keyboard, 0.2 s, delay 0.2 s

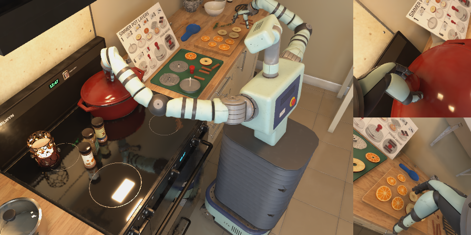R 387 905 1669, 0 100 0, -75 0 66, 81, tips 13 -10 103, 18 89 104, 3 90 105. L -313 907 1158, 1 100 0, 55 0 -84, 25, tips 13 -18 104, 20 -58 105, 4 -52 104. Base. Camera 1996, 0 71 70, 100 -1 0

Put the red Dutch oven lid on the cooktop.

R> d1 L> d1 r20 x17
